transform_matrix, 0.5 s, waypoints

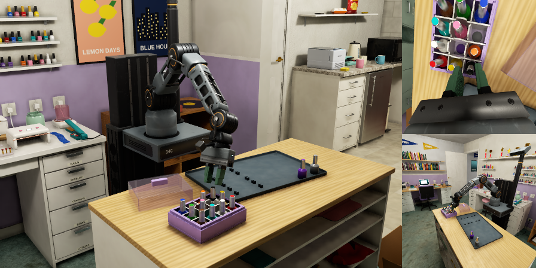R 610 -191 109, 16 -39 -91, -93 -38 -1, 26. Base. Camera 1461 -971 622, -72 62 -30, 65 76 0
matrix: 0.341 -0.926 0.163 0.610 -0.842 -0.377 -0.386 -0.191 0.418 -0.006 -0.908 0.109; gripper: 0.026
base: 0.000 0.000 0.000

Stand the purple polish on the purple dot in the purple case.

matrix: 0.477 -0.849 0.228 0.626 -0.771 -0.528 -0.357 0.007 0.423 -0.006 -0.906 0.115; gripper: 0.029
